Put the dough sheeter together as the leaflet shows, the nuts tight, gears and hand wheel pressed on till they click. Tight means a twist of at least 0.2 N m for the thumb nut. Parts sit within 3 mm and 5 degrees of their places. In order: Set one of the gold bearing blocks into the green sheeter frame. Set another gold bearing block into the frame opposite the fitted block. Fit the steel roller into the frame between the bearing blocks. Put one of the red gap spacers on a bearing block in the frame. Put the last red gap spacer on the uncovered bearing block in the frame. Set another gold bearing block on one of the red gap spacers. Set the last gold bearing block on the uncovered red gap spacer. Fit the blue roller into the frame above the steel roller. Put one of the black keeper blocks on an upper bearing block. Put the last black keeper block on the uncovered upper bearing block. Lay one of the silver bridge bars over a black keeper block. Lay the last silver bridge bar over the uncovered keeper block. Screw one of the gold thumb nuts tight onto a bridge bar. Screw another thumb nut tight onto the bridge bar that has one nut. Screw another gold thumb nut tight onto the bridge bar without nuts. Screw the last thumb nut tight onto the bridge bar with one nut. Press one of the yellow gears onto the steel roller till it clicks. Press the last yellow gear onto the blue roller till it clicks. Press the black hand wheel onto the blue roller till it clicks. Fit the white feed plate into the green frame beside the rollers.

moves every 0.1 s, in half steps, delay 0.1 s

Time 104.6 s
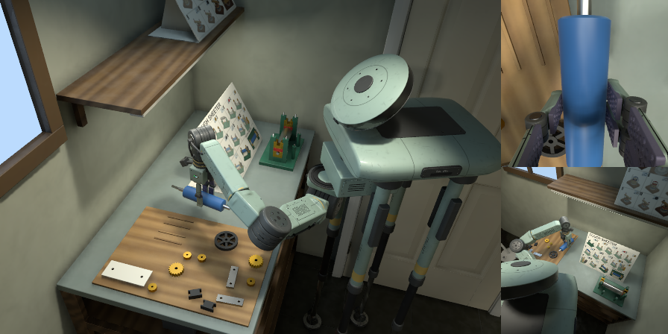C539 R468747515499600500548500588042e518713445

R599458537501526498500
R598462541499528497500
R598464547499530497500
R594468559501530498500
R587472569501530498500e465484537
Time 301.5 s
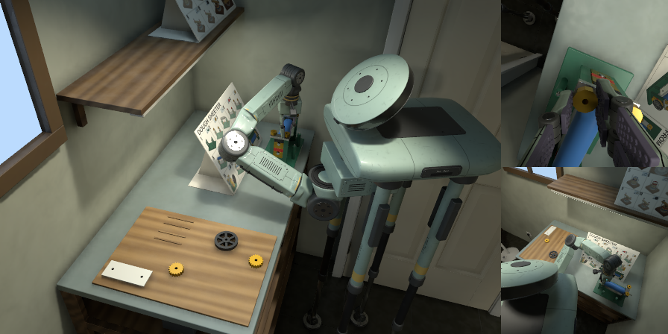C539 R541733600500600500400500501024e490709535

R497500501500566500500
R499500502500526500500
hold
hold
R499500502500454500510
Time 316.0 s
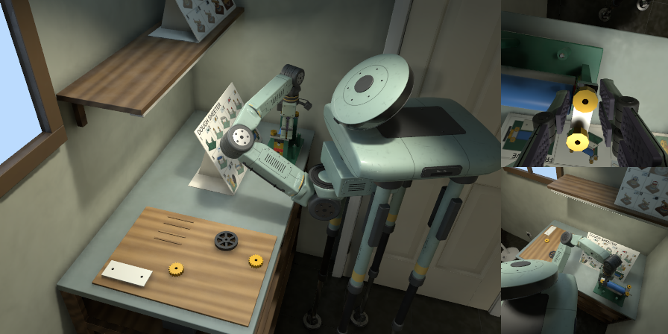C539 R541734600500600500508500400032e493700529

R500500500500388500500e501496496
R500500500500390500500e501500498
R500500500500386500500e500502500
R500500500500388500500e497504501
R500500500500388500500e498500499
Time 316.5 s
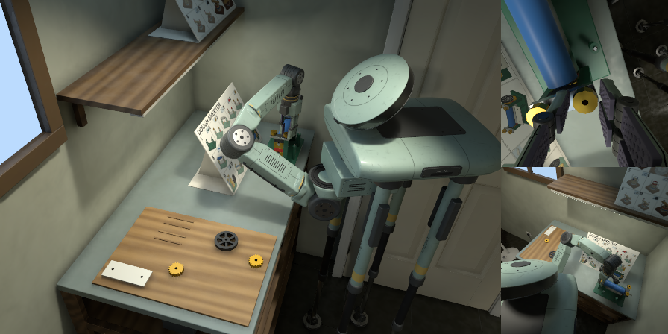C539 R541734600500600500585500448032e493700529

R501500498500390500500e501496496
R501500498500388500500e501500498
R500500500500388500500e499502502
R500500500500386500500e499502504
R500500500500388500500e499500502
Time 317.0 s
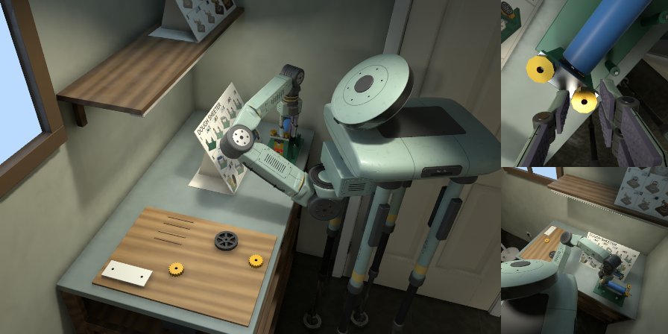C539 R541734600500600500589500546032e493700528

R500500500500386500500e503496497
R500502500500388500500e502500501
R500500500500388500500e499502502
R500500500500402500483e495510509
R500500500500478500500e488532523
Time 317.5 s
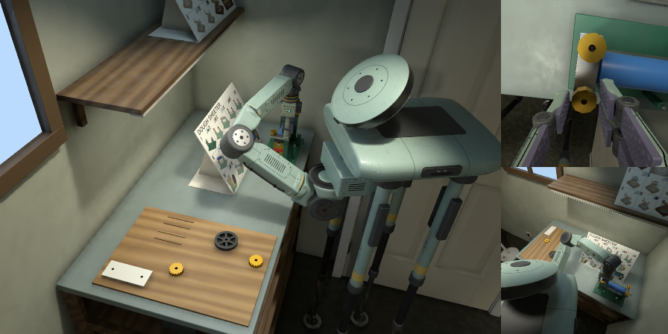C539 R541734600500600500499500600032e492700529

R500500500498562499500
R500500500498604499500e487542534
R499500502500612500500e492524518
R499500502502616501500e497510508
R499500502500614500500e500500500
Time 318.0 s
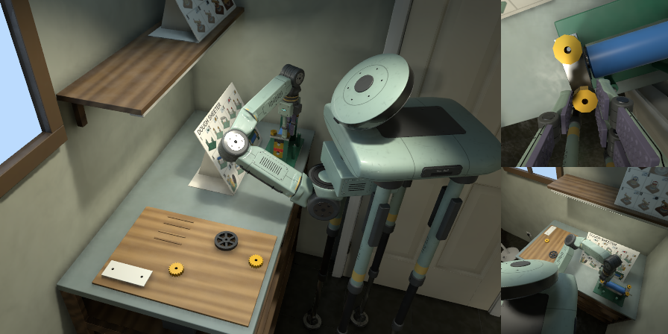C539 R541734600500600500571500570024e490708535

R499500502500614500500e501498498
R499500502501614498500e500500500
R499500502501612498500e499504502
R499500502501610498500e500500500
R501500503501610498500e499500497
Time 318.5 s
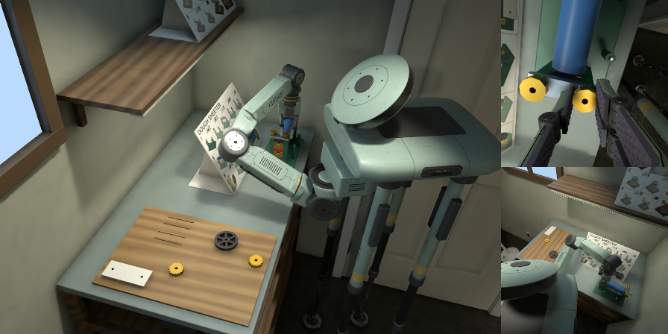C539 R541734600500600499599500484024e490708535

R501500503501614498500e499502502
R501500503501612498500e499506504
R502500501501612498500e500502500
R502500501500612500500e501498498
R502500501500612500500e499502502
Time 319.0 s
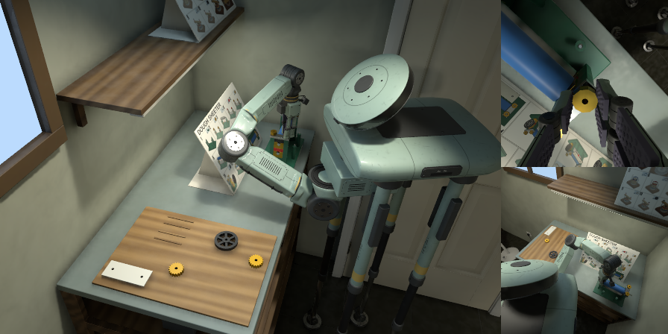C539 R541734600500600500537500407024e490709535

R502500501500610500500e499504504
R502500501498610499500e500498500
R500500500498614499500e501496498
R500500500500612500500e502492494
R500500500500616500500e499498496
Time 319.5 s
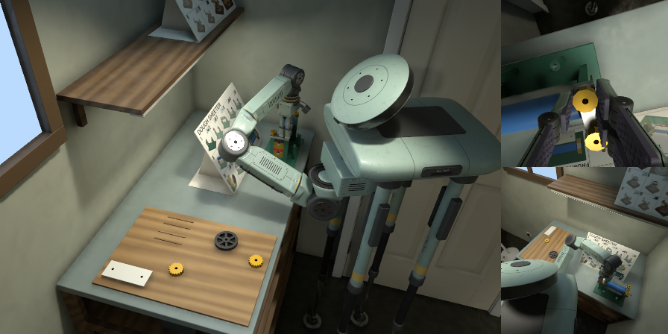C539 R541734600500600500440500420025e490708535

R500500500500466500500e501502504
hold
hold
hold
hold
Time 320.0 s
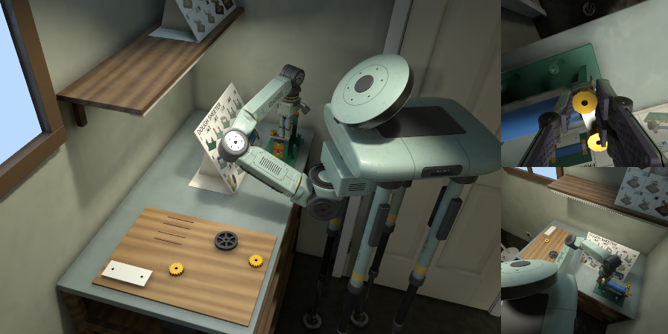C539 R542734600500600500443500418024e490708535

R497500503500532500500e503494499
R496500505499560502500e501500503
R498500506501544503500
R498500506502516501500
hold
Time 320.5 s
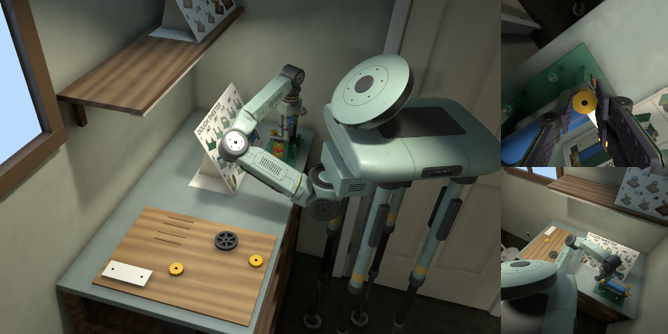C539 R541734600500600499422500437024e490709535

hold
R498500506502532501500e501492496
R498500506502560501500e500498500
R498500506502548501500
hold
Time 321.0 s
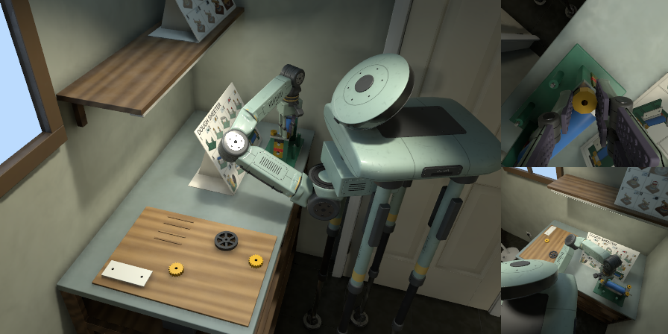C539 R541734600500600499409500459024e490708535

hold
hold
R499500502500500500500
hold
hold
hold
R500500500
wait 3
R500500500500500500510
R500500500500500500509
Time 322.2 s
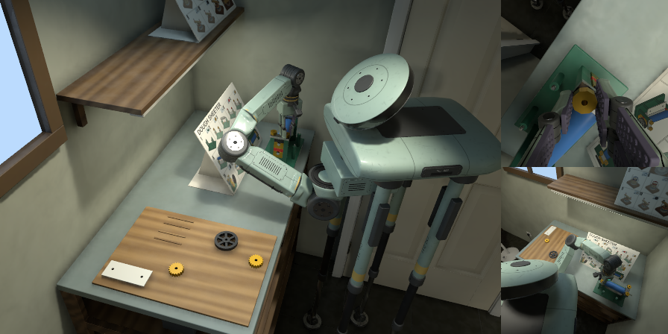C539 R541734600500600499407500462024e489709536

hold
hold
R500496500
R496478499502502501500
R492462493
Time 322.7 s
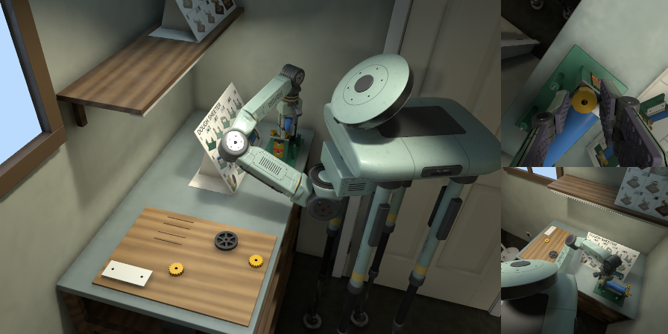C539 R541733600500600499407500462033e489709536

R481460475502492501500
R469468454502482501500
R458484436503474503500e491480406
R451496427505468504500e495478380
R447506419505464504500e494496378
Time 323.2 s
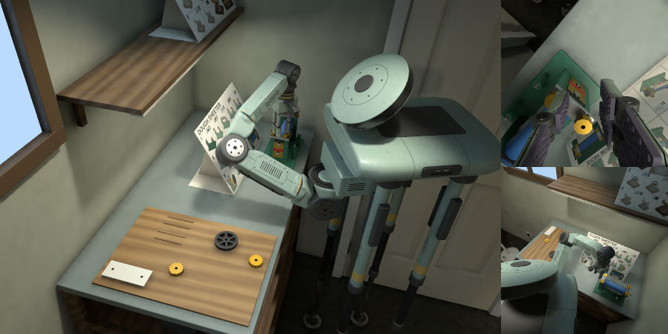C539 R534725588498600502414500450033e489705524

R444512414503462503500e494516384
R441516411503462503500e509510372
R439518410503462503525e524508365
R440518408503464503500e540502361
R442520409501464503500e547508370
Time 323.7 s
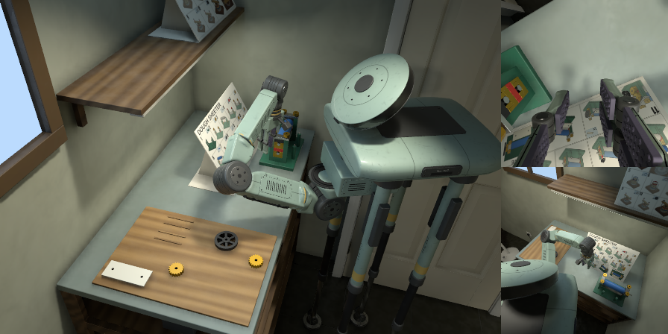C539 R519729565494600506436500423034e491706490

R443520412501464504500e561504379
R440520413501464504500e567508387
R441520411503466505500e577506395
R440522408502464507500e581510403
R442522409500464506500e576516418
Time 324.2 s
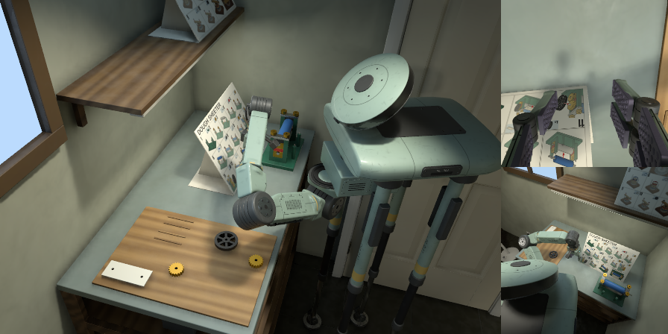C539 R503735541488599505464501407058e508709457

R441522411500464506500e582508430
R440522408500464506500e577510439
R440520408500464506500e570512449
R439522410500464506500e575500459
R441522411498464506500e568498468
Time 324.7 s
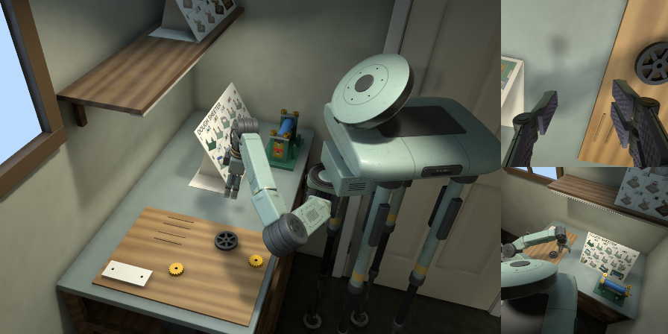C539 R488741516483598501497501400058e528713438

R443520412498466506500e548508476
R441522411498466506500e536514480
R439522410498464506500
R440520413497464508500
R439520410497464508500
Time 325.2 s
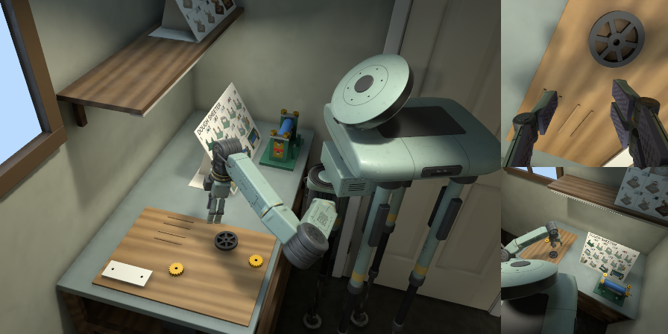C539 R473747492479598494529500404058e542715432

R438522408496464505500
R438522408496462505500
R440520413496464507500
R444518416496466507500
R447518424496468505500
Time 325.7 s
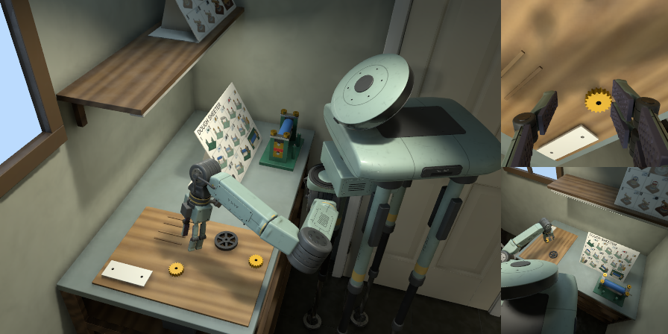C539 R457752467478596485559500419058e544718430

R458514442497476503500
R472508463497484503500
R486502485
R494500498
hold
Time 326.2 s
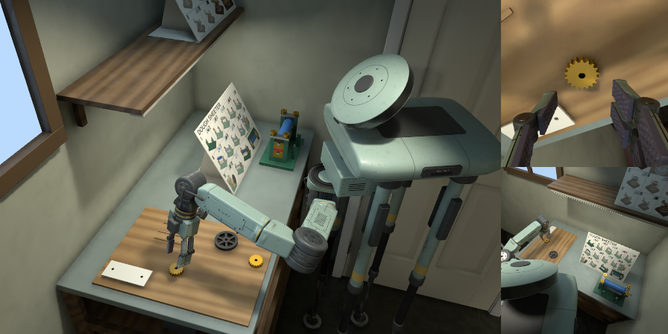C539 R450755456479596479571500429058e542718431

hold
hold
R499502502
R497516501
R497534501
R497546501
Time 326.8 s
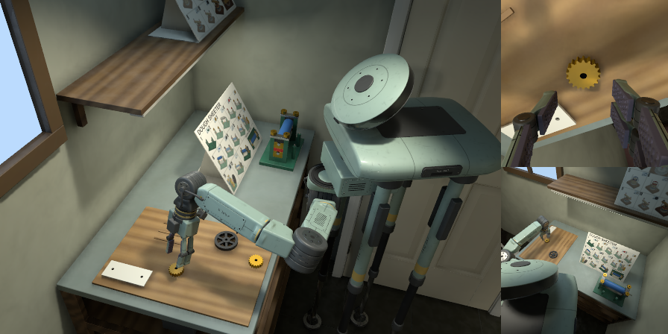C539 R449757456479596479571500429058e542720430

R497550501
R498544499
R500532500
R500516500
hold
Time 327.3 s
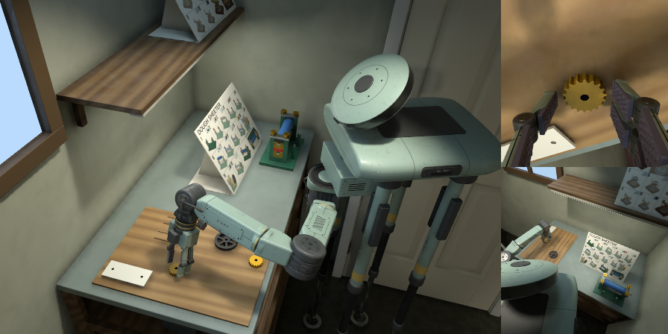C539 R449767456479596479571500429058e542724429

R500500500
R500500500500500500475
hold
hold
hold
hold
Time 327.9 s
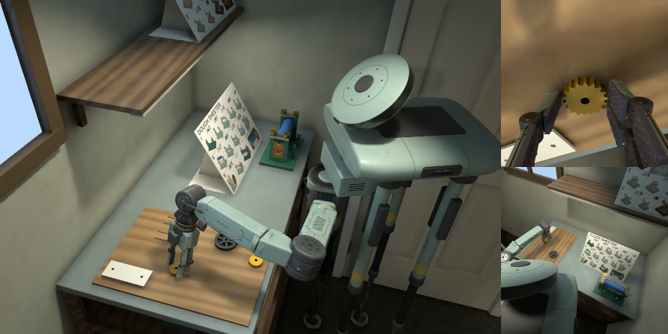C539 R449768456479596479571500429046e542724429

hold
hold
hold
hold
hold
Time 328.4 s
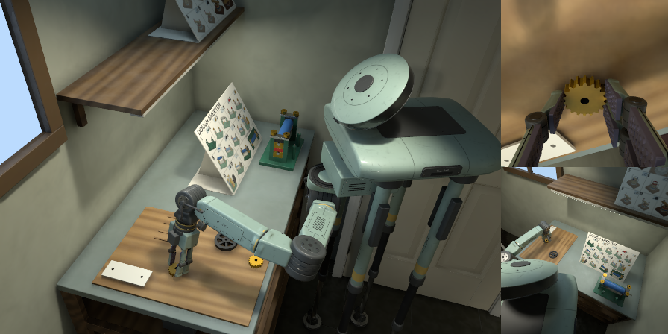C539 R449768456479596479571500429042e542724429

hold
hold
R497486508506498496500
R493472515511494491500
R486468523516492484500
R484474530522490478500
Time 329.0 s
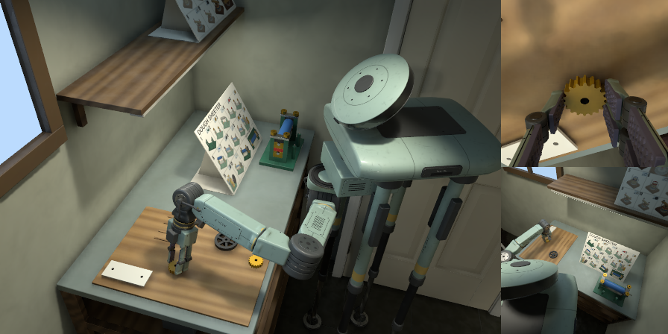C539 R448765458482597483572501431042e539723430

R482482536525488477500
R479486537527488477500e449482532
R479492537527488477500e451484532
R478492541528488478500e449500532
R475496542528488480500e451500532
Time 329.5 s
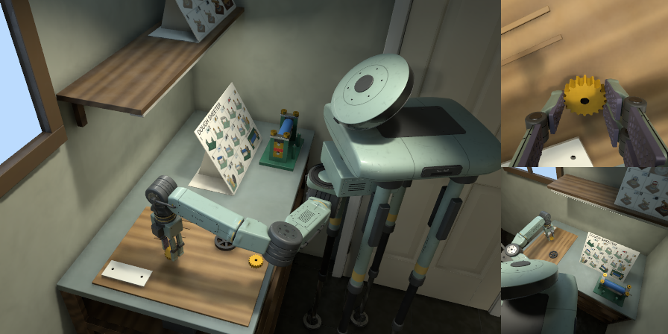C539 R443760467504600505579500439042e525720438

R473498544530488480500e451500534
R472496546530488480500
R474500546529488482500
R474502546531486483500e454526529
R473502548532486481500e461516534
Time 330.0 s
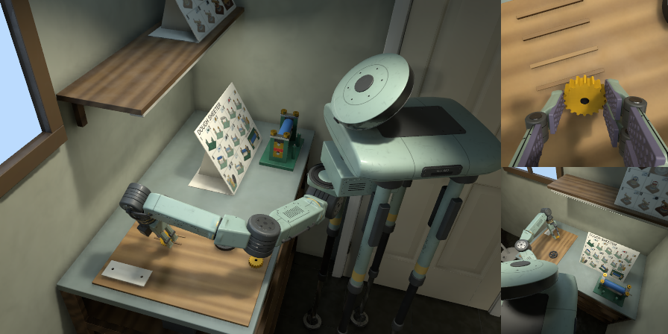C539 R436759479520592533585500448042e511723447

R472502547531488483500e461518535
R469502549532488485500
R471504549532488485500
R471506549532488485500
R470508551534488486500
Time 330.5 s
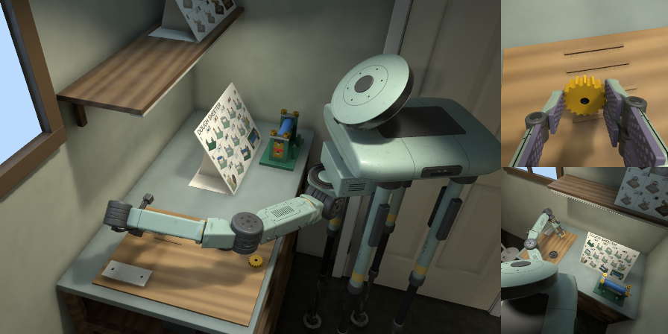C539 R428760491527574561591501458042e501730455

R468508551534486486500
R469508549534486488500
R470510547534488488500
R474510540530490491500
R479510533523492493500
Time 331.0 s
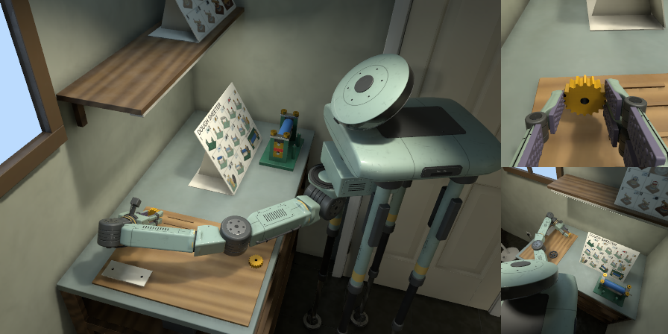C539 R420762504527548583595501469042e493742464

R489514520514494496500
R496520507
R500518500
R501512498500500500514
R501506498
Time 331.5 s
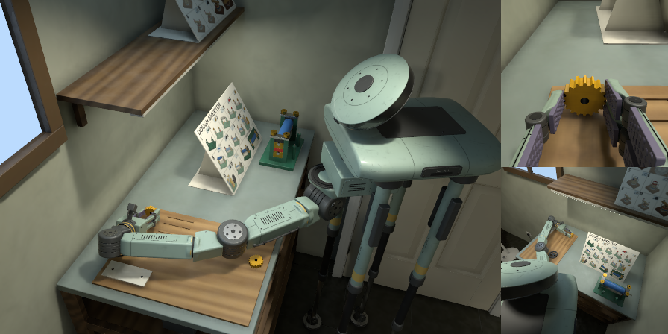C539 R417766509525537589596501473042e492748466

hold
hold
R500500500498500499500
R500500500491500501500
R499498502484500505500
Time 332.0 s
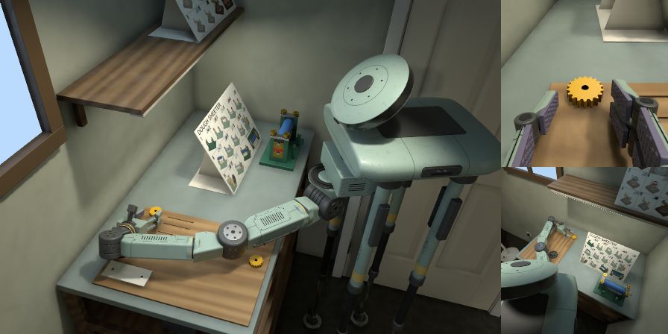C539 R417767509525538589596500473056e492748466

R501496503474500508500
R501496503470500509500
R501494504465500510500
R501496504463500511500
R503496505465500511500e512448489
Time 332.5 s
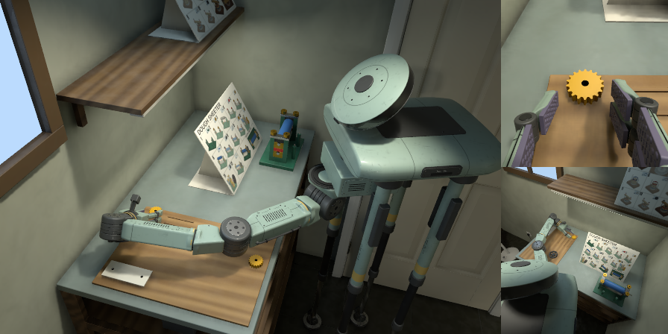C539 R417766510522559578596500473056e494740462

R503496505465500511500
R501496503465498510500
R501496504463500511500
R502498507463500511500
R501498509465500511500
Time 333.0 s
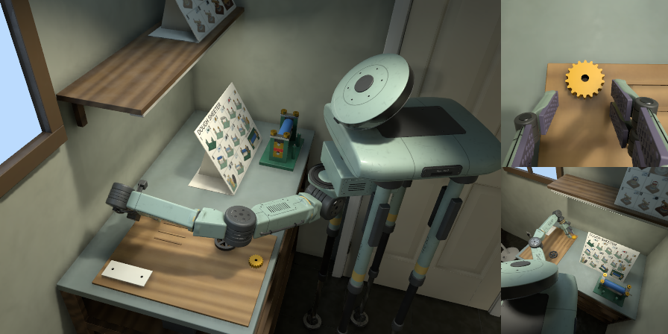C539 R418765511515583554596500473056e497727461

R502500507465500510500
R502500507463500509500
R501500509463500511500
R504500508465500511500
R503500509465500510500
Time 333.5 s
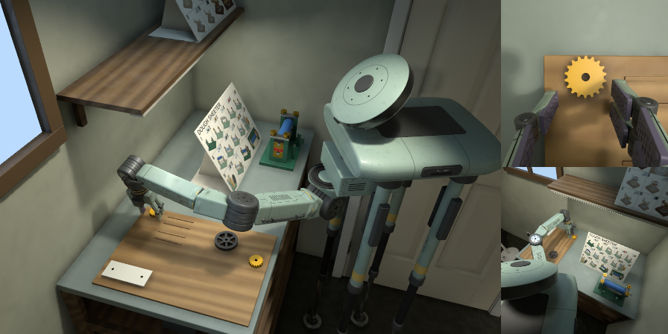C539 R418765513506597523596500473056e498716465

R502500507470500509500e496484520
R500500506477500507500e494498513
R501502504484500505500
R501500503491500503500e496502505
hold
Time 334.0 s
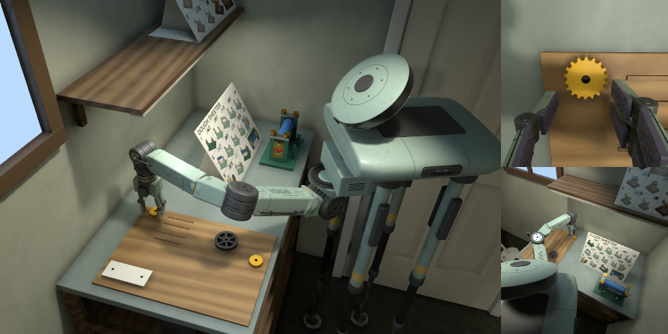C539 R419765515499600498596500473056e497711470

hold
hold
hold
R500498500
R500482500
R500464500
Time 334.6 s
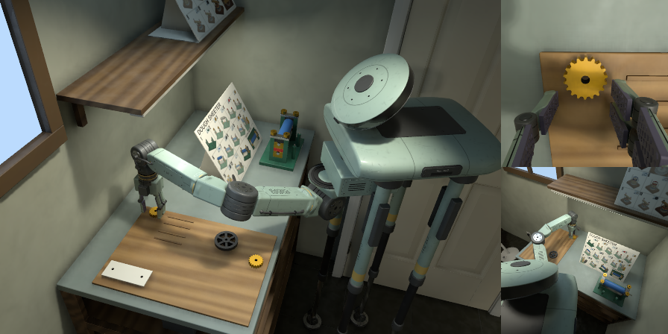C539 R419765515499600497596500473056e497712470

R500448500
R500442500
R500448500
R500464500
R500482500
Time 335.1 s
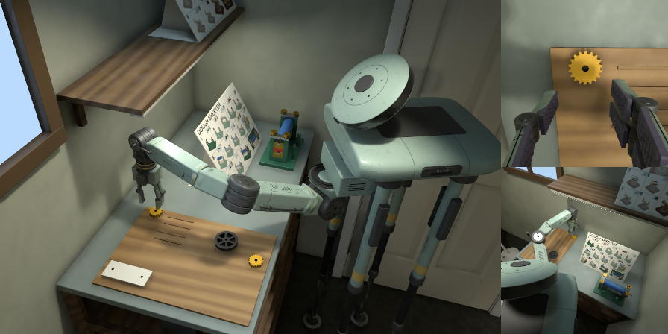C539 R419753515499600497596501473056e497707473

R500494500
hold
hold
R499502502498492499500
R499502502496484501500
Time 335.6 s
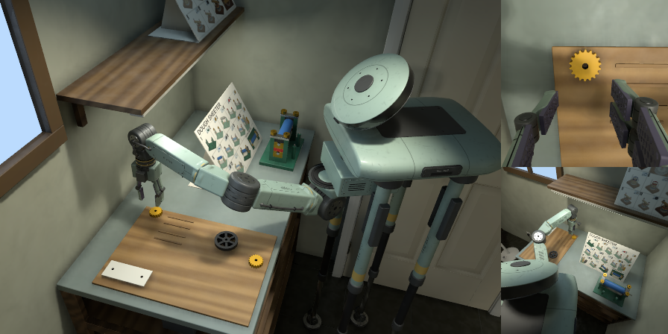C539 R419750515499600496597500475056e497706474

R501504504491478501500
R502506507489474503500
R502506507489470503500
R500506506487466500500
R499508508487466500500
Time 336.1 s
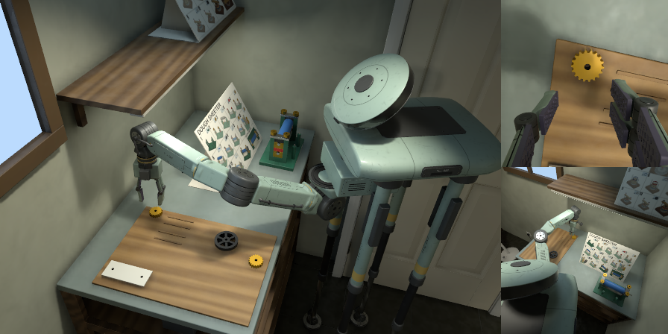C539 R419752516499599487600500497056e497704477

R501508511488468498500
R503508511488468498500
R503510511488468498500
R503510509488470498500
R501508509489472496500
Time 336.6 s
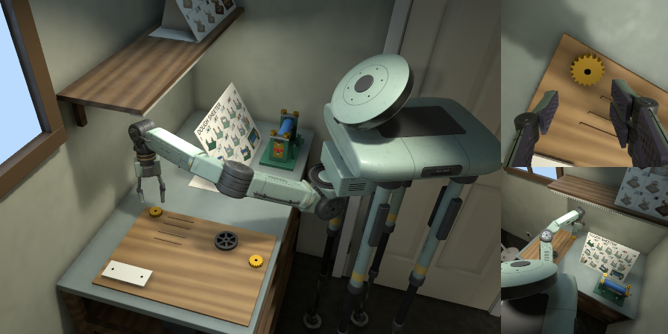C539 R419754519507597477596500527056e493704486

R501506509492480497500
R502504507494486498500
hold
hold
hold
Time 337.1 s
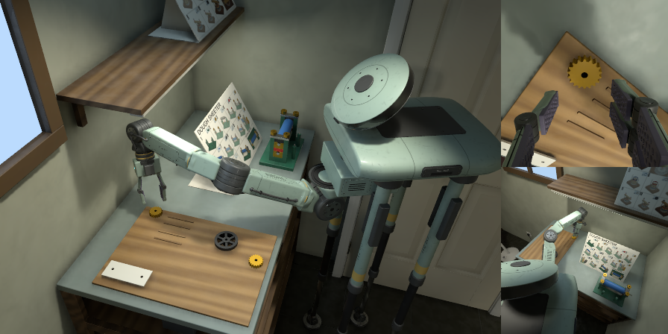C539 R420755520512596473591500541056e490706492

R500516500
R500534500
R500548500
R500550500
R500544500
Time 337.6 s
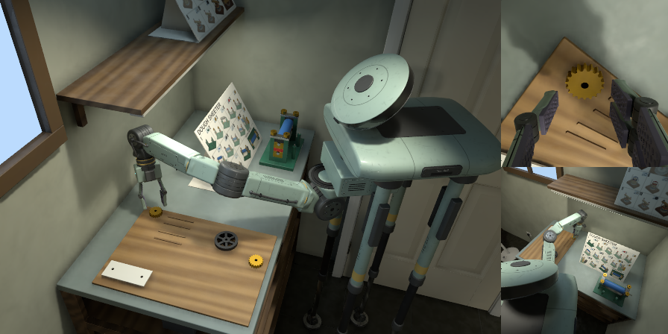C539 R420764520512596473592500540056e489709490

R500532500
R501516498
hold
R500500500
R499500502500500500477
hold
